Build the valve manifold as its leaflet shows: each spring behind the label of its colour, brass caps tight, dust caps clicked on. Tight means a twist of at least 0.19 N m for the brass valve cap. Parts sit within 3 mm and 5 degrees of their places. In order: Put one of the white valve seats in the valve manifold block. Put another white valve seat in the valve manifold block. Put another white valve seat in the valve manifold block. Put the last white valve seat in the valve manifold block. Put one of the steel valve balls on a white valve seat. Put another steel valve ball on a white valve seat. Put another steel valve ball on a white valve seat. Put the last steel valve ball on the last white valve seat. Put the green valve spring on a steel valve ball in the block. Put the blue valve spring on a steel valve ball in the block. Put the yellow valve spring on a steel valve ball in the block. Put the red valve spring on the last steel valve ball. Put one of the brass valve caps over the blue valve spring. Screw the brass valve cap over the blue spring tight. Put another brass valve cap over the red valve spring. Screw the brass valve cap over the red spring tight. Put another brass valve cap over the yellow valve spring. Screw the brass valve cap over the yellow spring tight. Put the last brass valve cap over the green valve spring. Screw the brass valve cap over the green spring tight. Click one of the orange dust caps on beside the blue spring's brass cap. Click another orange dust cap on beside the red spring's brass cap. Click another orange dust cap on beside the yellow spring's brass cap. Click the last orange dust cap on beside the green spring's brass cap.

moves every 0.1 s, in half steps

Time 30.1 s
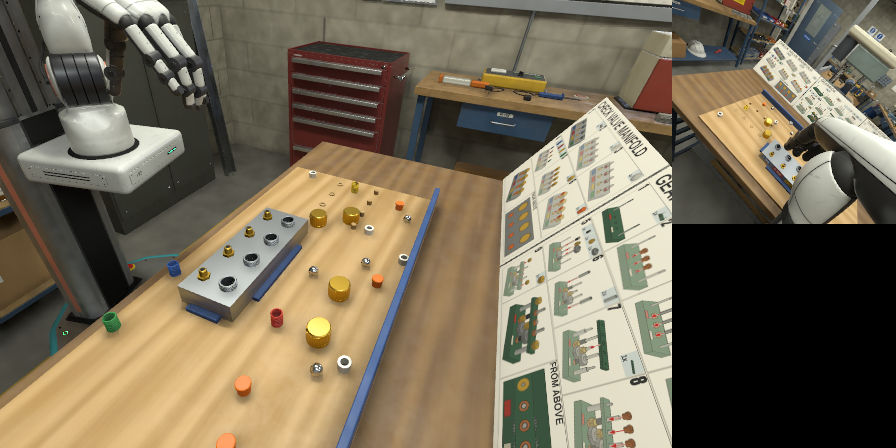C535 R423544413501600500599499484136t521485675i530648677m506649678r482650673l460647646e333473498

hold
B504498500
B515492500
B529484500
B540477500
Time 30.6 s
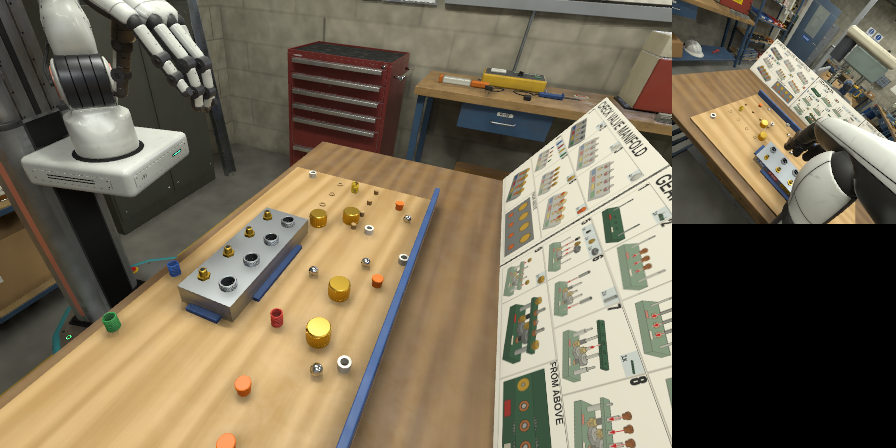C535 R431543407501600500599499484136t521484675i530648677m506649678r482650673l460647646e339473494

B546474500
B546475499
B542477499
B531483500
B517491500
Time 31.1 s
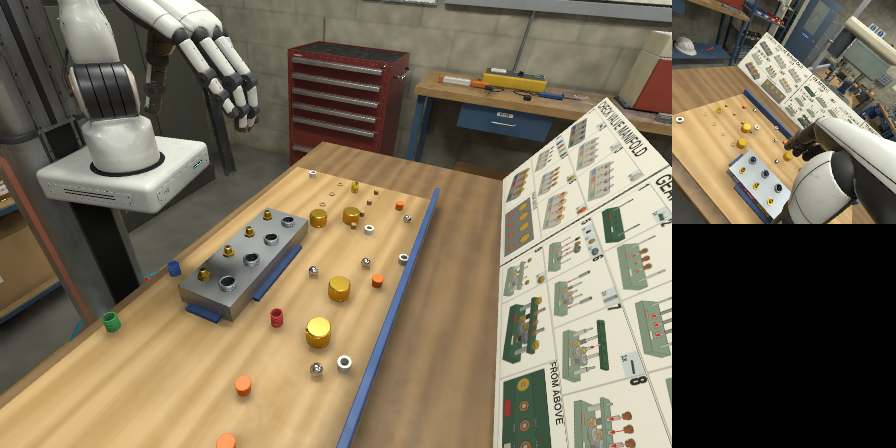C535 R450544391500600501599500484136t521484675i530648677m506649678r482650673l460647646e359473478

hold
hold
hold
hold
hold
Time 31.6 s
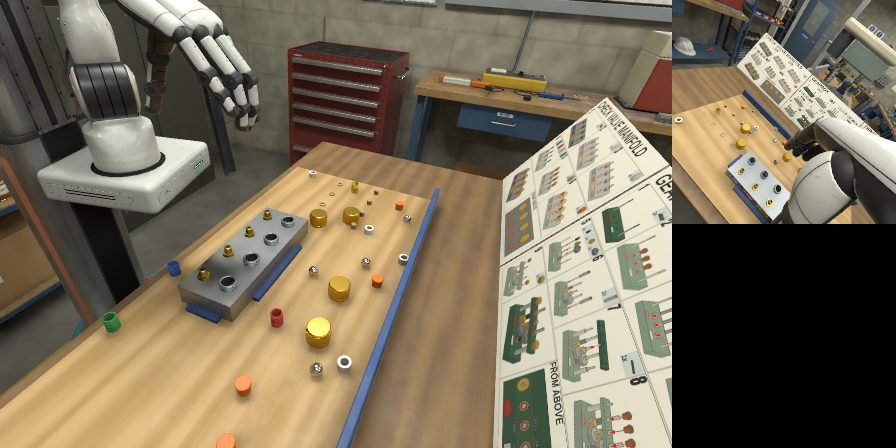C535 R450544392501600500599499484136t521484675i530648677m506649678r482650673l460647646e360473477

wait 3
Ri501500500r500489502l500498501
Ri502500500m502500500r500447494l502472509
Ri503500500m503500500r502412457l508428497
Rr504426428l510413459
Rr502466437l506444434
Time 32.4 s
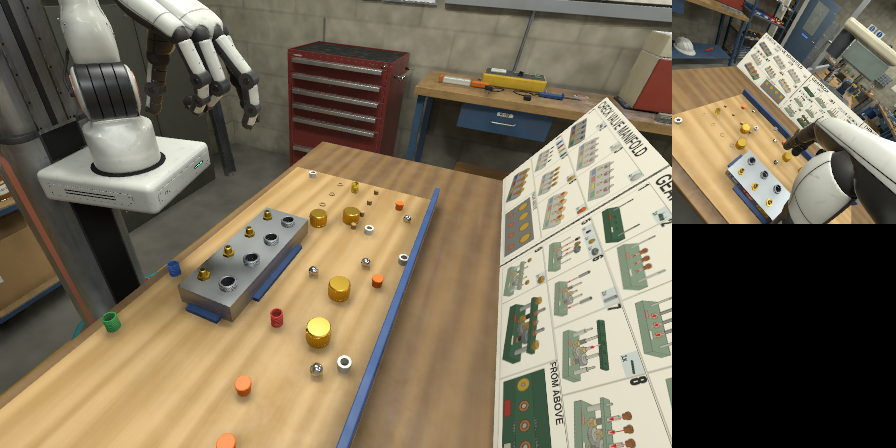C535 R450544391501600500599499484136t521485675i532648677m508649678r484572648l466591651e360473477

Rr501494469l502482448
Ri501500500r501499493l500501476
Rr501500497l501500497
R513504506500502500500t500505501i500492501m500494500r500501494l501501496
R533512514499506502500t500511501i500486501m500489500
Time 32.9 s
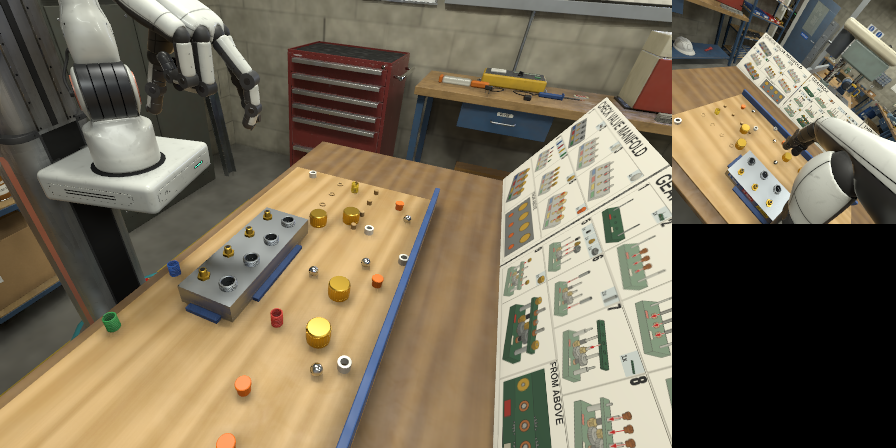C535 R451544392501600501599499483136t521485676i534646678m509648678r486557598l470555588e360473477

R557522525499508502500t500511501i500486500m500488500
R580530537498512499500t500513500i500489500m500488500
R589536545499516497500t500512500i500488500m500488500
R591538552499516497500t500513500i500487500m500488500
R590542559497516497500t500513500i500488500m500488500
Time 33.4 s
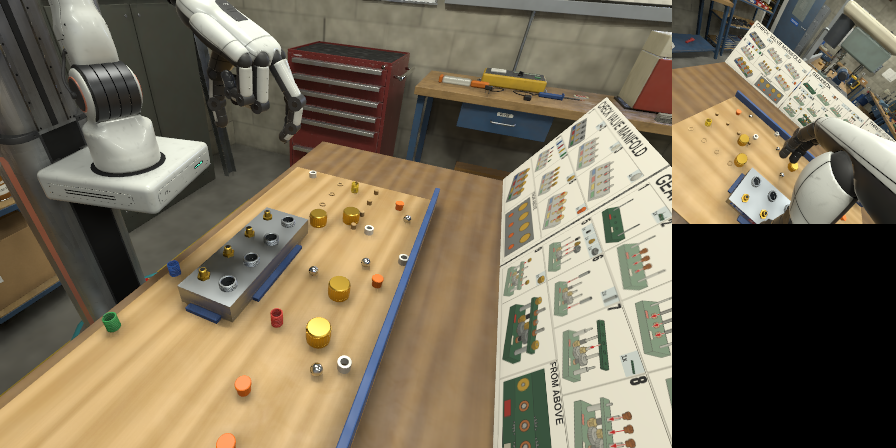C535 R471553402498600501596502472098t522506677i533623678m508627678r486557594l470556585e359472468

R586544563498516495500t500512500i500488500m500488500
R577544568500514496500t500511500i500488500m500488500
R570546576500514496500t500510500i500488500m501488500
R561548581500516496500t500510500i500488500m501488500
R550550585500516496500t500509500i500488500m500488500
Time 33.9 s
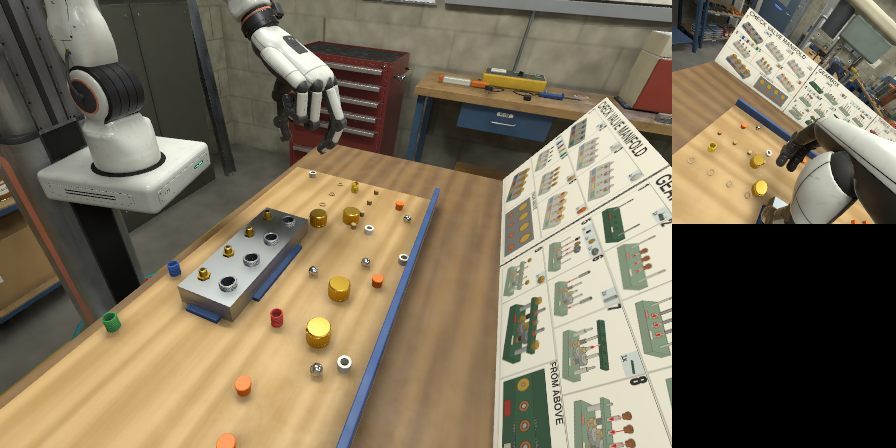C535 R491565420498600500590502457061t522523677i533604678m509608678r486557594l470556585e366470459

R540552589500514496500t500509500i500488500m500488500
R527552594502514496500t500510500i500489500m500488500
R514552598501514498500t500510500i500494500m500488500
R500554600501516498500t500510500i500496500m500495500
R490550598501516498500t500501500
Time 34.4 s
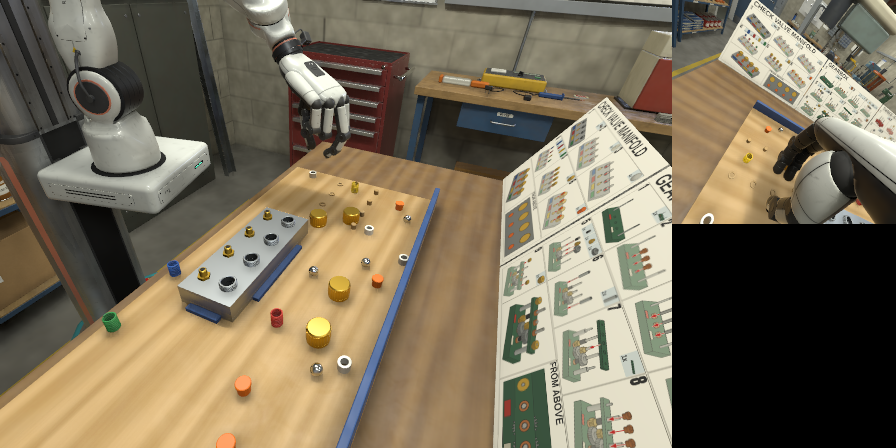C535 R497578443499600499584500446032t522537677i533590678m509591678r486557594l470556585e374470457

R479548598503516499500t500509498i499494499m500495498r500501497l500500498
R474542585503514499500t500503500i500499500m500498500r500500499l500499500
R476530561503510499500t500504500i500501500
R483518539504506502500i500501500m500500501r500500501l501500501
R492508514i500501500m500501500
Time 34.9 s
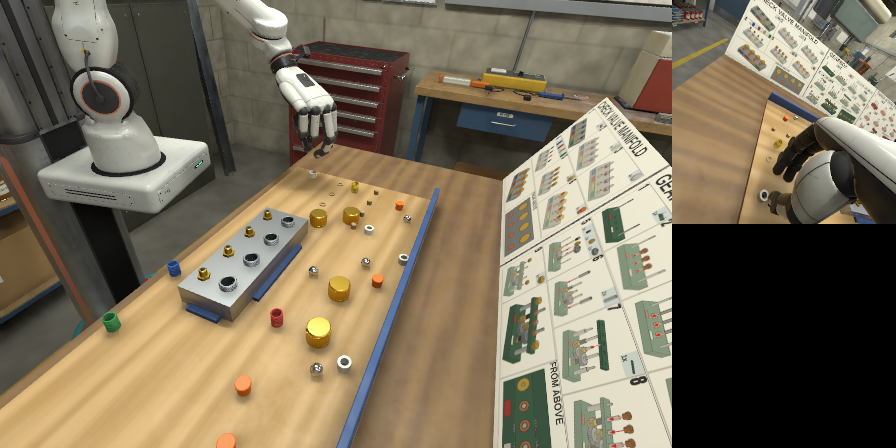C535 R492589465501600499576499435023t522543676i533588678m509588678r486557593l470555585e379470458

hold
R499498497502500501500
hold
hold
hold
hold
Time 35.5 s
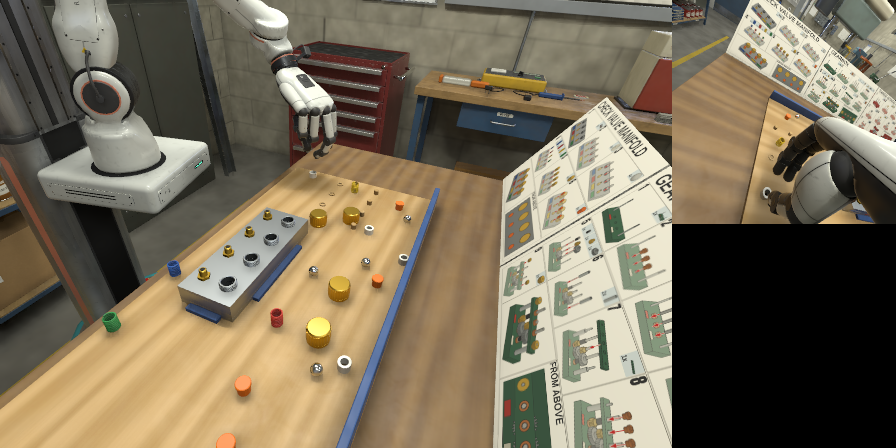C535 R491589466500600500576500435024t522544676i533588678m509589678r486557594l470556585e379470459

R499498497
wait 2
R496522494
R493546491
R494558493
R497554497
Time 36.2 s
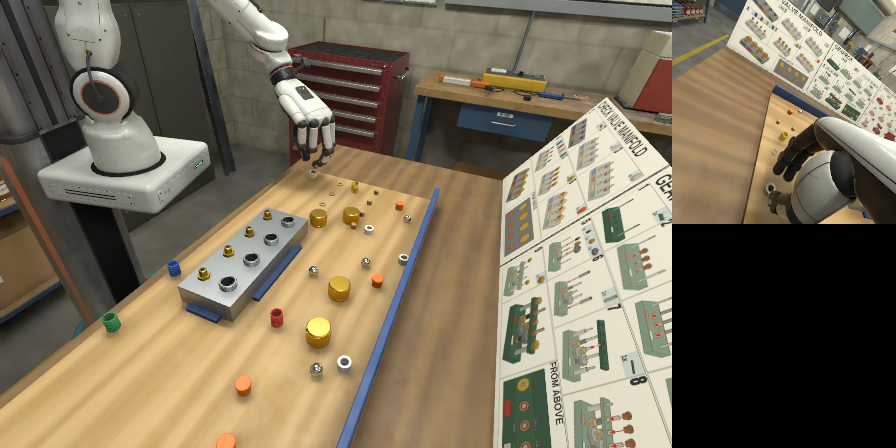C535 R491598464500600500576500435024t522544676i533588678m509589678r486557594l470556585e384470460

R498538499
R496522498t500502500i500497500m500497500
R498510499t500504500i500495500m500495500
Rm500495500
Rt500504500i500495500m500495500
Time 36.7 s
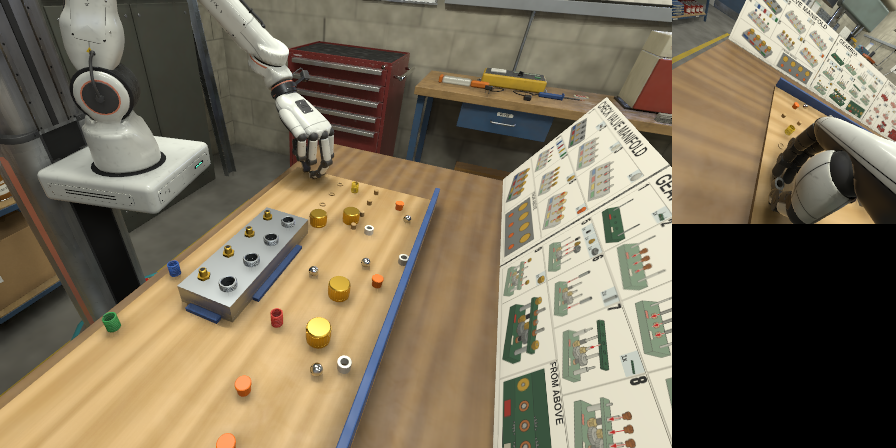C535 R491604464500600500576500435016t522547676i533584678m509585678r486557594l470556585e388471461

Rt499504500i500495500m500495500
Ri500495500m500495500
Rt499500500i500499500m500499500
Rt501505499i500498499m500498499r500500499l500500499
Rt501510497i499497498m499496497r500500496l500500496
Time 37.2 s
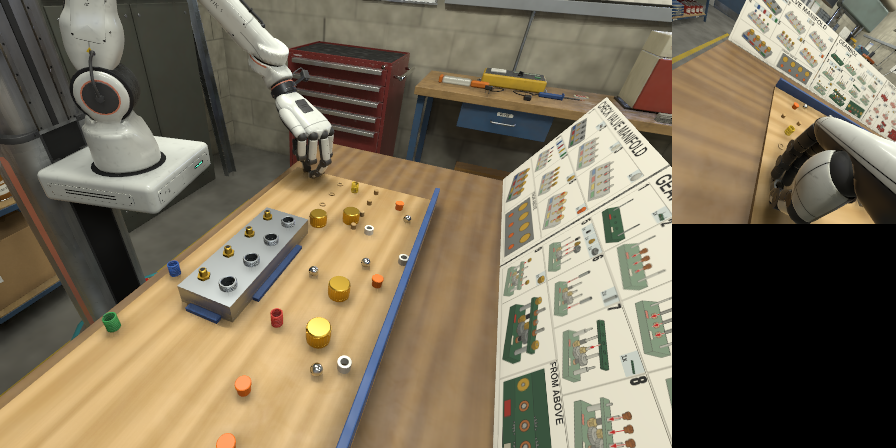C535 R491604464500600500576500435012t521548677i534580678m509581678r486557594l470556585e388471461

Rt502513496i499495498m499494497l501500496
R499496497t501512496r500500496l501501496
R498480495500502500500t501508498m500496499r500500496l501501496
R497460488500506500500t500502500i500497500m500498500r500501496
R493448460500512500500t499498501r500501497l500501497
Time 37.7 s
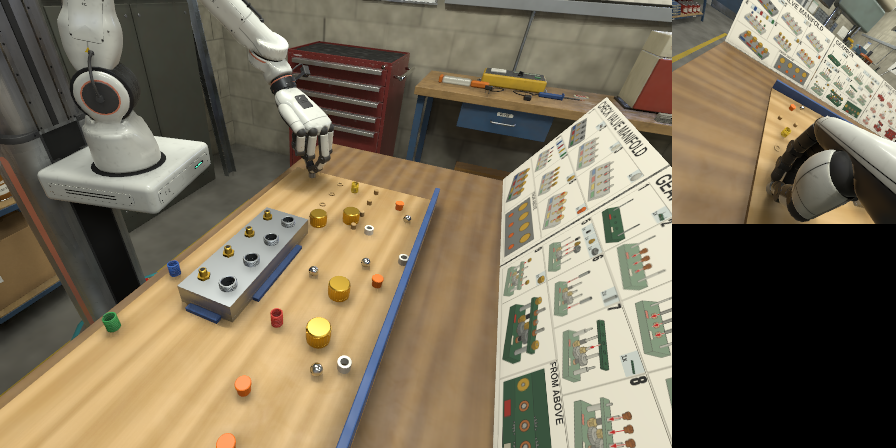C535 R491599463500600500575500433000t523557674i533576677m508577676r486557587l470557578e385470460

R490446428500518500500t499500500i500499500m500499500r500501498l500501498
R487460409502520501500t499499502i500498501m501497501r500500508l500498507
R486472400500522500500t499500502i500497501
R488486412498518499500t500501502m500497501
R494494454497510501500t500505500
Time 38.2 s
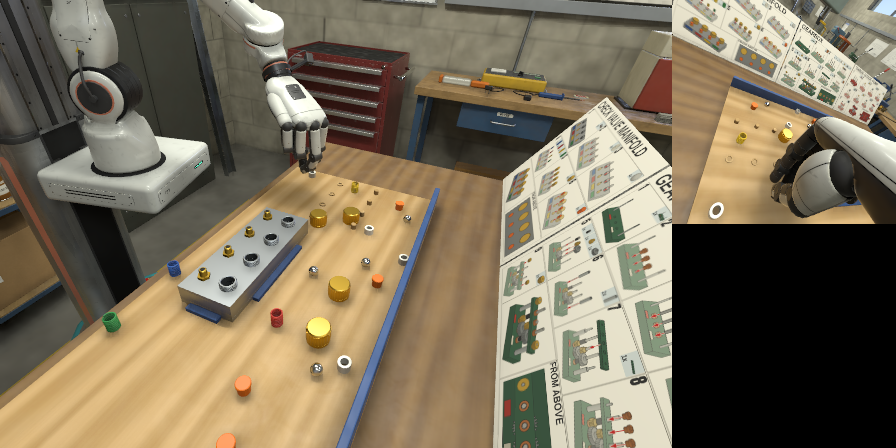C535 R488590441501600501562501422000t521556677i533574679m509574678r486557593l470555584e376470457

Rt501505499i500498499m500498499
Rt501508497i499496498m500496498r500500496l501501497
R498498499500500500500t501509497i499495498m500495498l501501496
R499498497t500503499i500498500m500498500r500500496
R499498502i500499500m500499500r500500497l501500498
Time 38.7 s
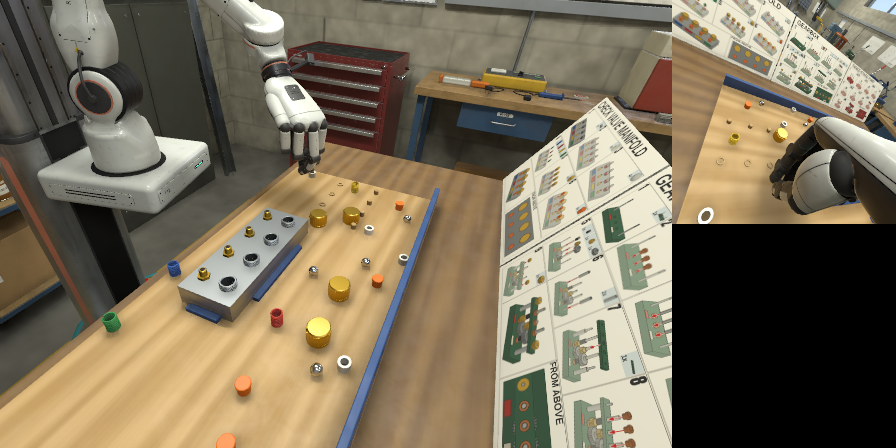C535 R488590440500600501561501421000t522559676i534572678m509572678r486557590l470556581e377470457

R501500518t500498500i500504500m500504500r499500500l501500500
R504500537498500499500t500491500i499504498m500512500r500500503l500500503
R508500558t500487500i502515501m500510499l500500503
R508498573t500488500i500514500m500512500r500500503
R507500579r500500502l500500502
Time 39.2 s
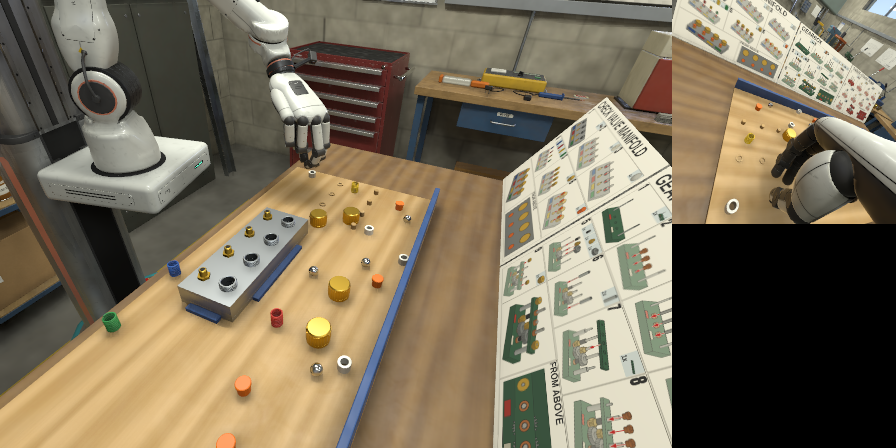C535 R489590449500600500561500421013t521549676i534582678m509583677r486557592l470556583e379470458

R509500576i499503500
R508500558502500501500
R504500537
R499500517
hold
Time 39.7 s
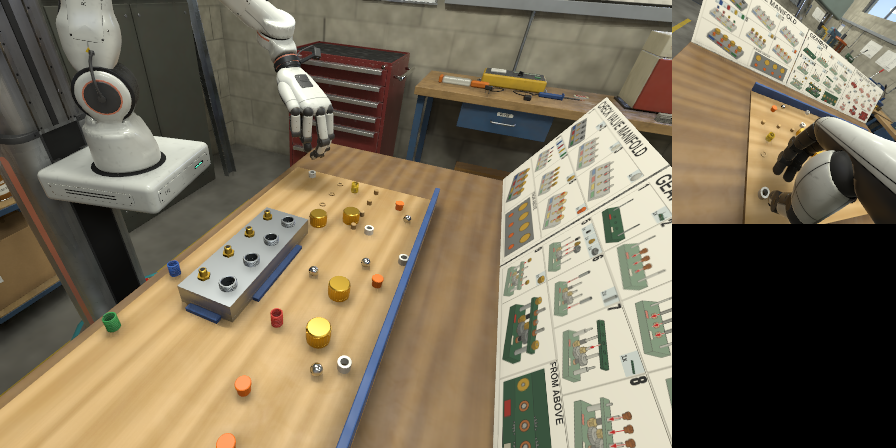C535 R490590465500600499561499420023t521544676i533588678m509589678r486557593l470556584e384470460

hold
R499502497
R499520497
R498542499
R498554499
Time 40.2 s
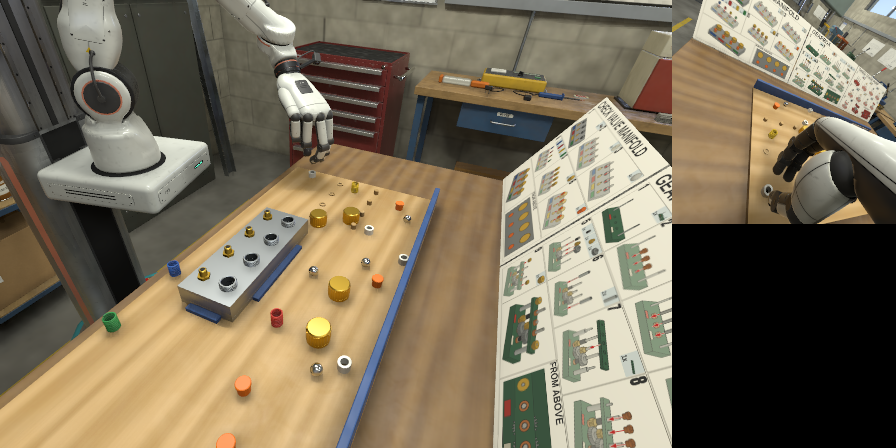C535 R490593465500600500561500421023t521544676i533588678m509589678r486557593l470556584e387471461

R498552499
R498538499
R498522499t500503500i500497500m500498500
R498508499t500505500i500494500m500495500
R496504498
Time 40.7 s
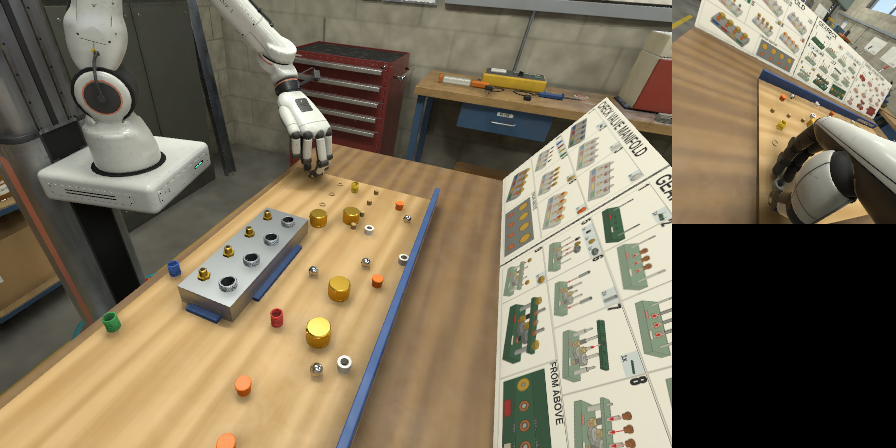C535 R491604465500600500561500421018t522547676i533586678m509587678r486557593l470556584e392472463

Rt500504500i500494499m500495500
Rt500503500i500494499m500495500
Rt500499500i500499500m500499500
Rt500504499i500499500m500499499l500500499
Rt501509497i499498499m499498498r500500496l500500496
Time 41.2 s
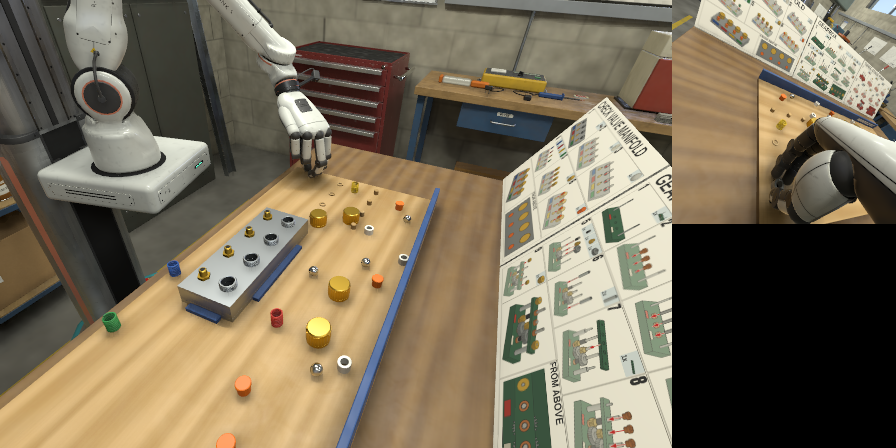C535 R490604465500600500561500421012t521549677i534581678m509583678r486557593l470556584e392472463

Rt501513496i499495498m499495498l501501496
Rr500500496l501501496
R499496497i499494498m500494498r500500496l501501497
R500478496r499500496l501501497
R498458488r499501496l500501497
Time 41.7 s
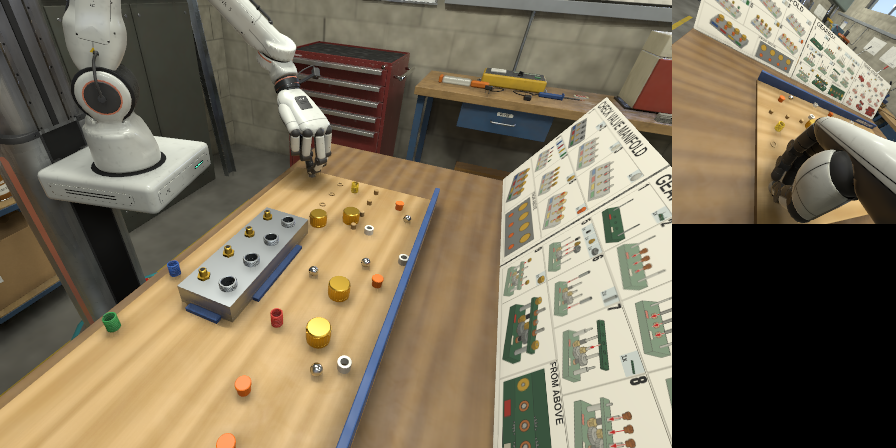C535 R490602465500600500561500421000t522557674i533577677m509579676r486557587l470557578e391472463

R493448462t500503500i500499500m500499500r500501496l500501497
R491446431t500501500i500499500m500500501r500501496l500501497
R487460409t499491503i501503501m500503502r500499507l501498506
R487472403t499496503i501499502m500498502r500499511l501497509
R485484398m500497501
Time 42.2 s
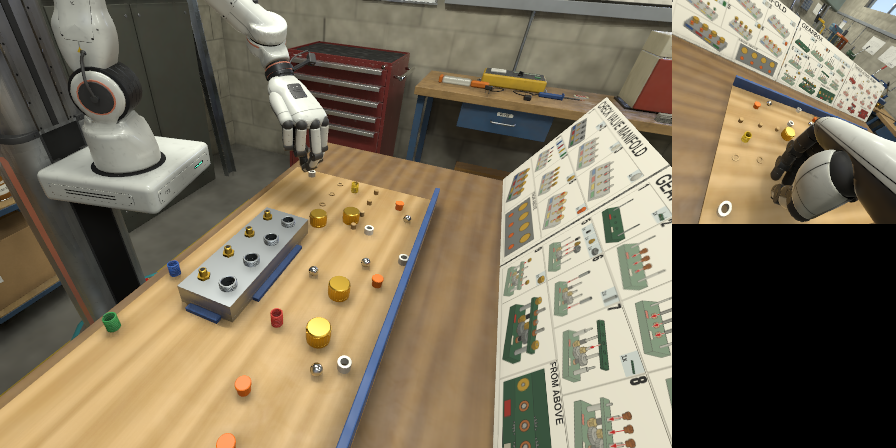C535 R488590444500600501561501421002t521554676i534577678m509578678r486556592l470555583e379470457

R487490405t500503501i500496500m500495500
R492494444t500505500i500497499l500500501
R496498483t500505499i499496499m500498499r500500499l500500499
Rt501509497i499495499m500496498r500500496l500501497
Rt501512496i498493498m500494498l501500496
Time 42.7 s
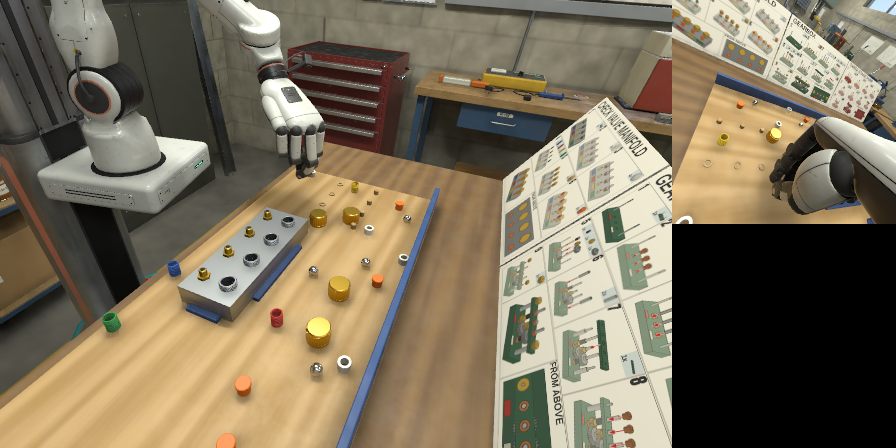C535 R487590434500600500561500421000t521559676i534572678m509573677r486557591l470556582e375470457

R500498509500500500500t501509496i499496498m500496498l501500498
R501498527t501500499i500506501m500504500r500500501l501500501
R505500554t500489501i499506499m500512501r500500503l500500503
R509500580498500499500t500485501i500508499m500512500
R512500594i501513500m500512501r499500502l500500502
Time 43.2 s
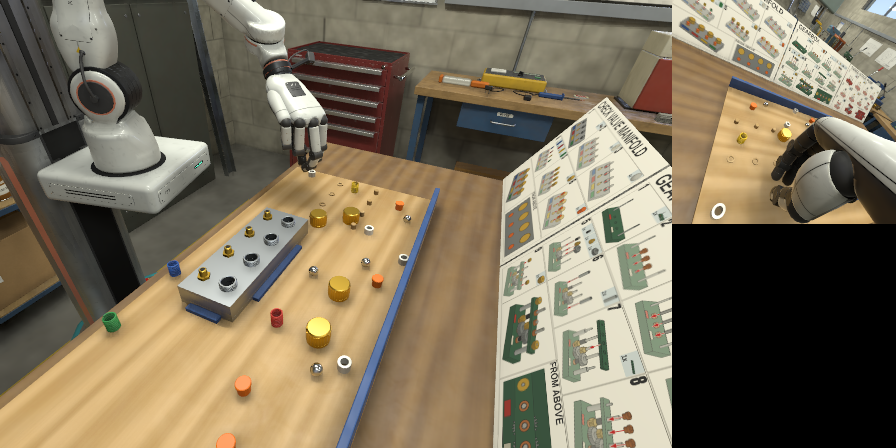C535 R488589448501600499561499420012t521548677i533579677m509584677r486557593l470556584e377470457

R514500600i501511501m500506500l500500501
R510502587
R507500564t500499500
R505500539
R502500516504500502500
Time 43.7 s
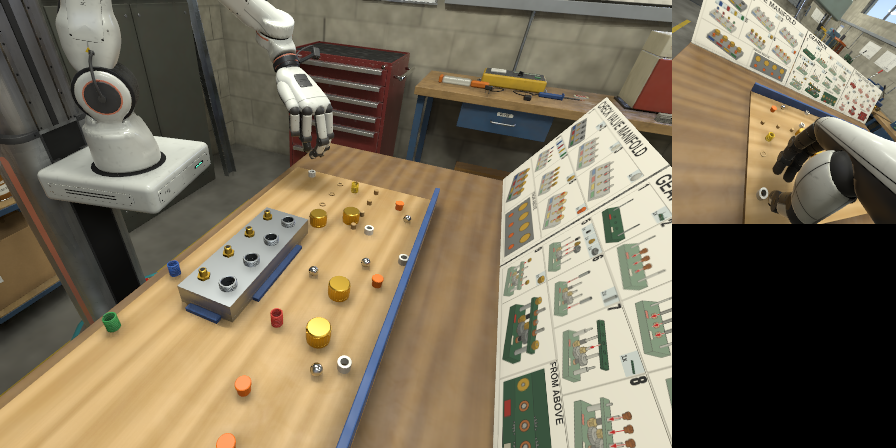C535 R490590466501600499561499420023t521544676i534589678m509588678r486557594l470556584e383470460

R499500502
hold
hold
R498522499
R498544499
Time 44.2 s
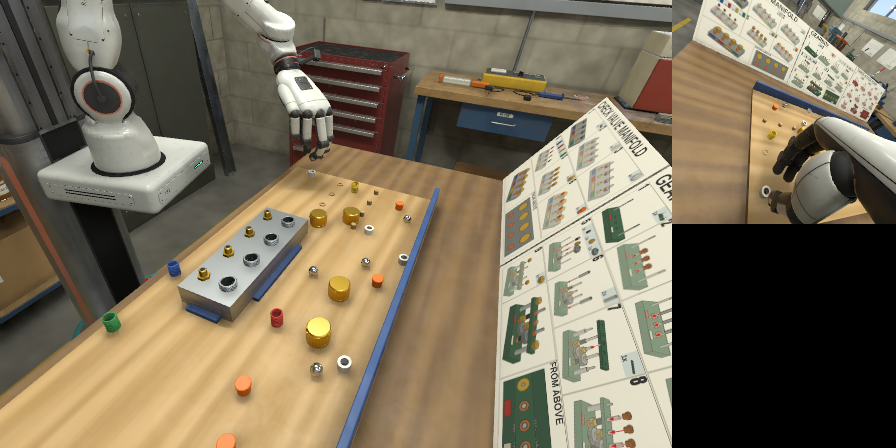C535 R490593466500600500561500420023t521544676i534589678m509588678r486557594l470556584e385470461

R498556499
R498552499
R498538499
R498522499t500503500i500498500m500498500
R498510499t500505500i500495500m500496500
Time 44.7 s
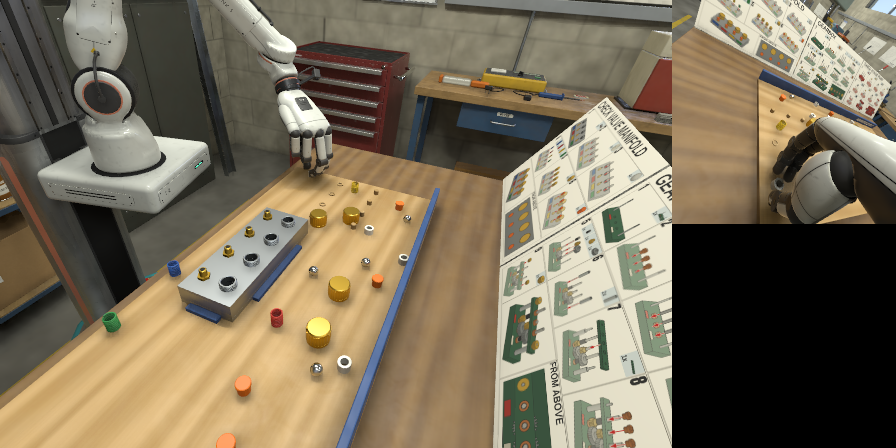C535 R490603466500600500561500420021t521546676i534588678m509587678r486557594l470556584e392472463

Rm500496500
Rt500504500i500495500m500495500
Rt500504500i500495500m500495500
Rt500504500i500495500m500495500
Rt500501500i500499500m500499500
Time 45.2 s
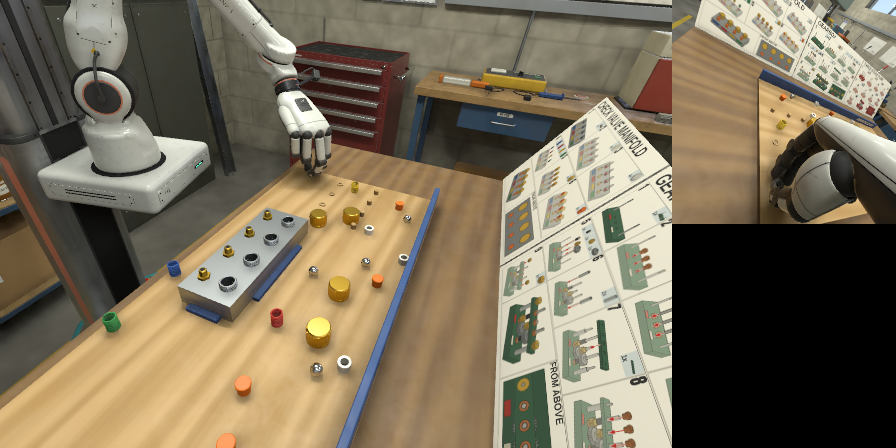C535 R490604466500600500561500420011t522549677i534581678m509582679r486557594l470556584e392472463

Rt500505498i499498499m500498499r500501499l500500499
Rt501510496i499497498m500496497r500500496l500500496
Rt501513496i499495498m499494497l501501496
R499496497i499495498r500500496l501501496
R498478495t500508498i499496499m500495498r500500496l501501496
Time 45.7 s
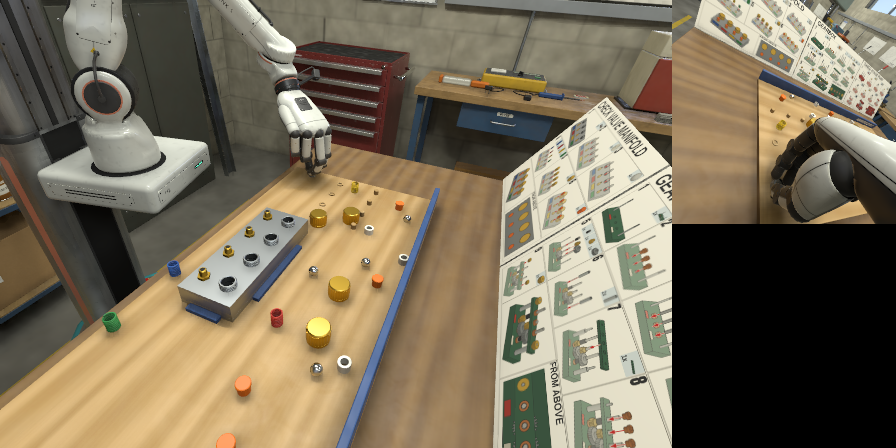C535 R490603466500600500561500420005t522554675i534579677m508581677r486557590l470556580e392472463

R497460486t499501500i499499500m500498499r500501496
R494448458t499499500r500501496l500501497
R491446426t500500501i500499500m500500501
R486460407t500499502i501498501m500499502r500500508l500498508
R487472399m500498502
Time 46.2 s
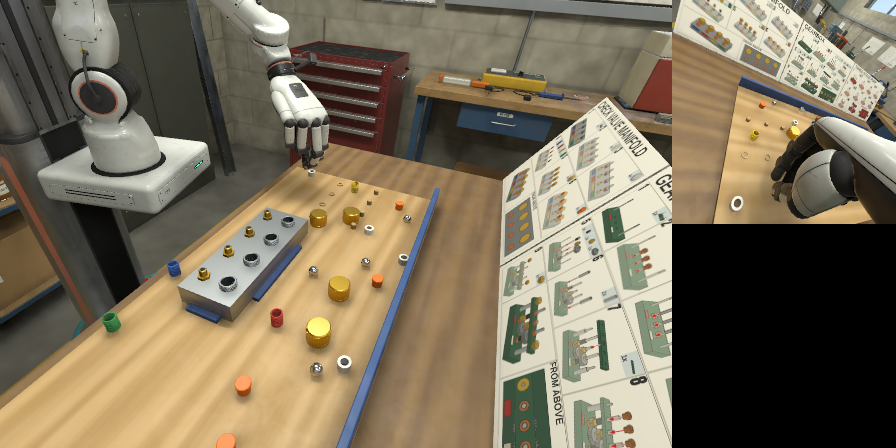C535 R488591449500600501561501421000t522557676i533577678m509578678r486557590l469556581e380470458

R488484397t500501501i501497501m500497501
R486490396t500501500i500499500m500499500
R487494418t500507498i499497499m500497498r500500498l501501498
R493496462t501511497i498495498m500495498r500500496l501501496
Rt501512496i499494498m500494497r500500496
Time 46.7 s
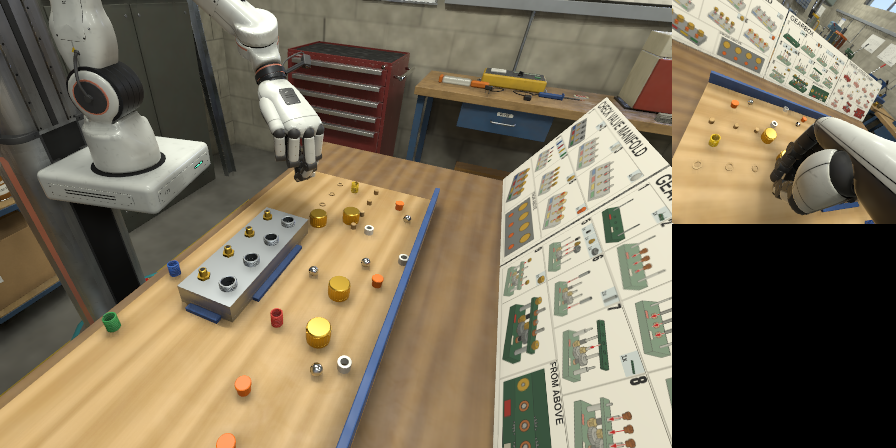C535 R486589430500600501561501421000t522561676i533574678m509574677r486557591l470556582e375470457

Rt501504499i500497499m500498499r500500496l501501496
R500500500t500501500i500499500m500499500r500500496l501501497
R501500498500500500500m500500501l500500498
R514498488500508500500t500498500i500501500m500502500r500500499l501500499
R533498475500520500500t500491500i501510501m500508500r500500503l500500502
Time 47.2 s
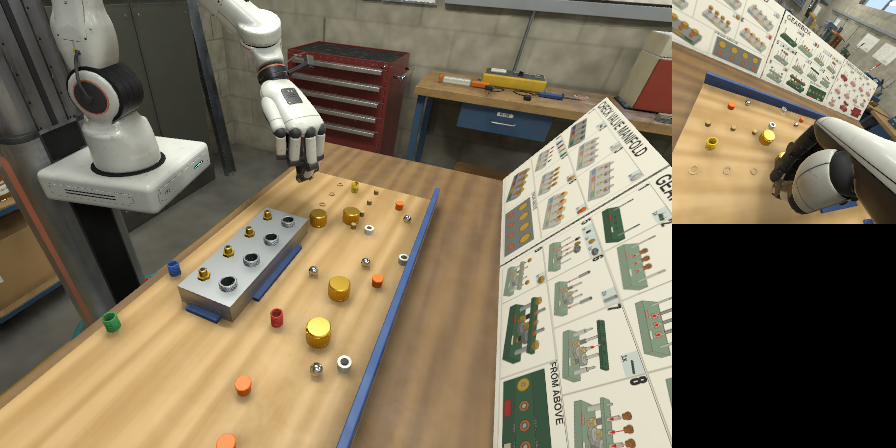C535 R487589430500600500559500419000t521560676i534575678m509575678r486557587l470557578e376470457

R553500462500528500500t500486500i501512500m500512500l500499502
R564500453500534500500t500487500i500513500m500512500r500500503l500499502
R566500448498538499500i499506499m500507500r500500503l500500502
R566500448498538499500r500500503l500500502
R567500451498536499500r500500503l500500503
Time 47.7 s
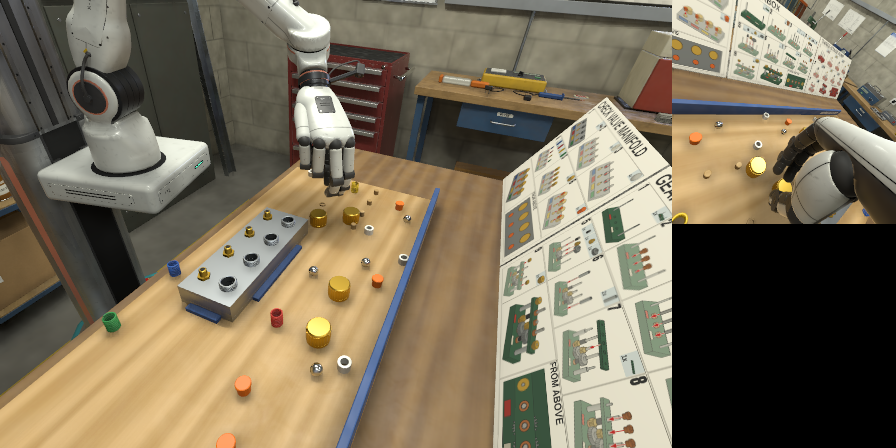C535 R505589417500600501528501404022t522545676i534588678m509588678r486557592l469556582e399474455

R568498449498536499500
R568500449498538499500
R565500450498536499500l501500501
R556504457496532498500
R543506466496526498500
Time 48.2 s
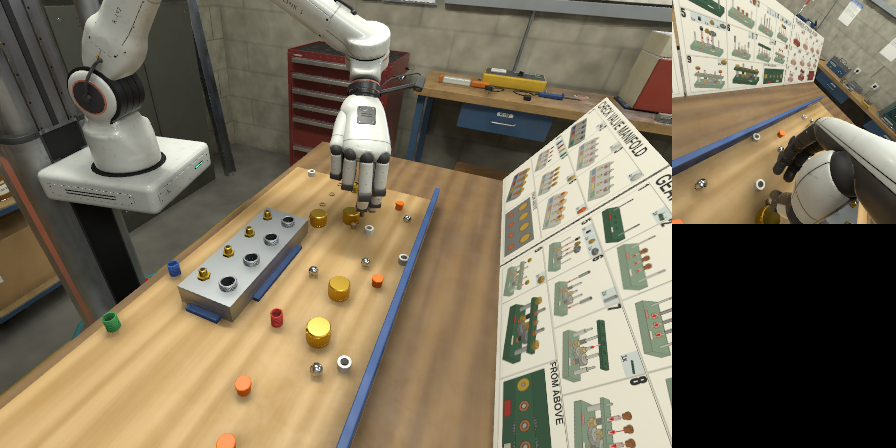C535 R523590404499600500495500400022t522545676i533588678m509588678r486557593l470556584e423485450

R523504482499514497500
hold
hold
R497498501
R500500500
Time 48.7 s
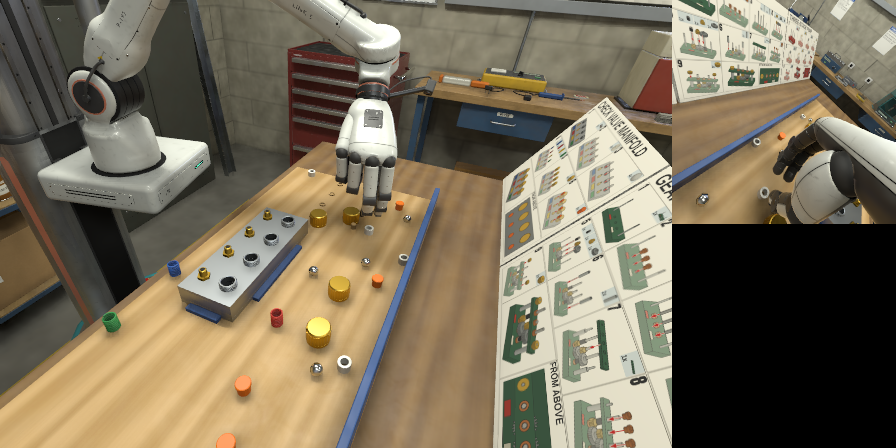C535 R525590403500600500491500400022t522545676i533588678m509588678r486557593l470556584e427488449

R499516502
R499538502
R497552501499500502500
R497554501
R497540501
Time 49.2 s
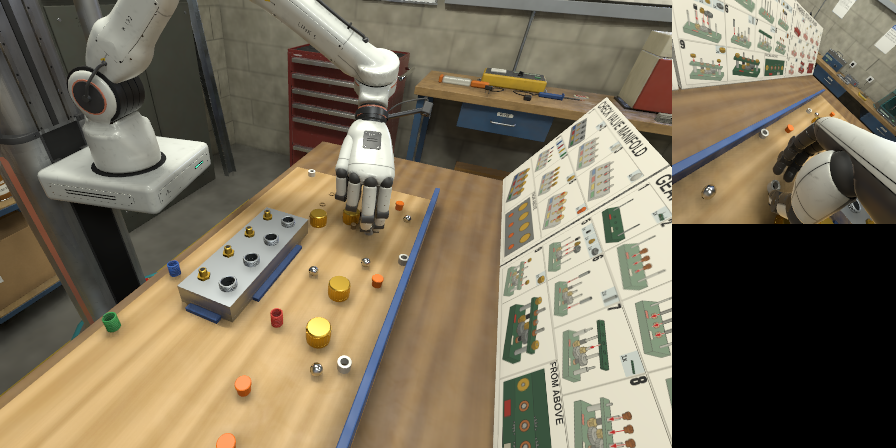C535 R525602403499600500491500400022t522545676i533588678m509588678r486557593l470556584e431491449

R497524501m500499500
R498510499t500503500i500496500m500496500
R498504499
Rm500496500
Rt500503500i500496500m500496500
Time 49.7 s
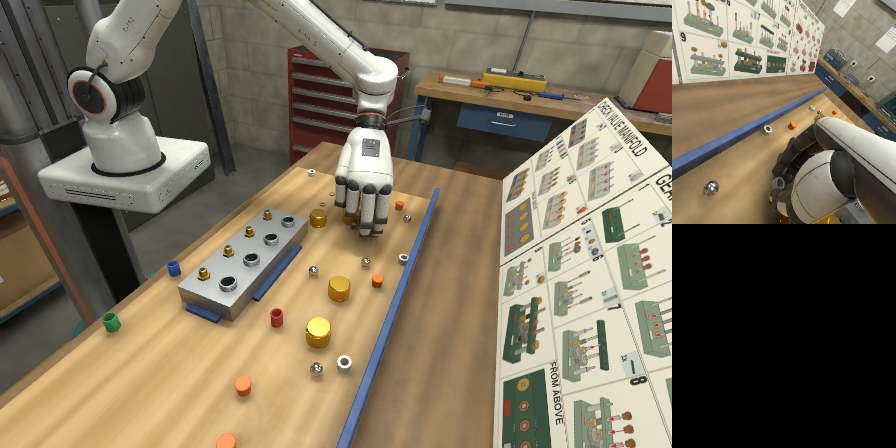C535 R525604403499600500491500400016t522547676i533585678m509584678r486557593l470556584e432492449

Rm500496500
Rt500503500i500496500m500496500
Rt499500500i500501500m500499500
Rt500505499i499499500m500498499r500500499l500500499
Rt501510497i499496499m500497498r500500496l500500496
Rt501508498i499496499l501500496
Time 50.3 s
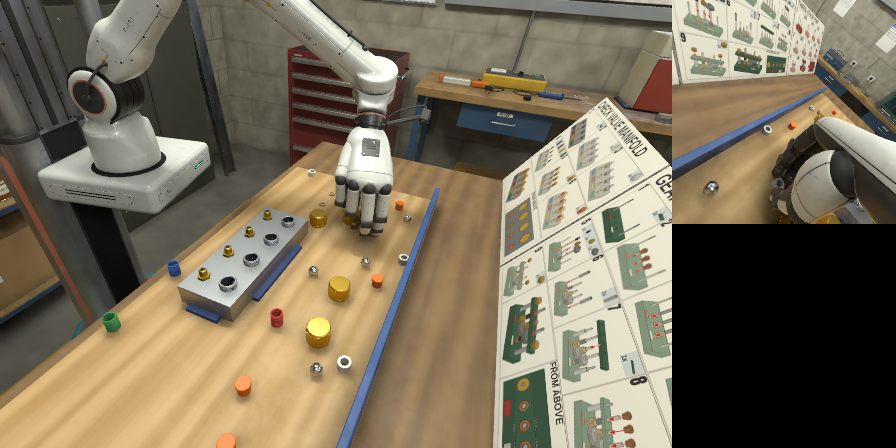C535 R525604403499600500491500400012t522549676i533582678m509582678r486557592l470556583e432492449

Rt500508498i500495498m500495498r500500496l501501496
Rr500500496l501501496
Rr500500496
R496486500t501509498r499501496l500501497
R494468499r499501496l500501497
